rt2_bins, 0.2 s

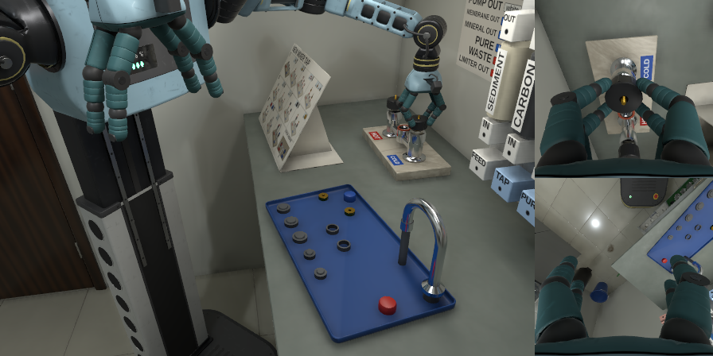R 366 -186 445, 0 0 -100, 0 100 0, 112, tips 19 -66 131, 19 66 131, -19 66 131, -19 -66 131. L 399 578 147, -1 0 -100, -78 -62 0, 28, tips 19 22 130, 19 -22 130, -19 -22 130, -19 22 130. Base. Camera 717 -435 586, -55 66 -51, 79 61 -7

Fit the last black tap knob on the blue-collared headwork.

0 128 128 128 128 128 128 0 128 128 128 128 128 128 128 128 128 128 128 128 128 128 127 128 128 128 224 128 128 128 128 128 128 128 128 128 128 128 128 128 128 128
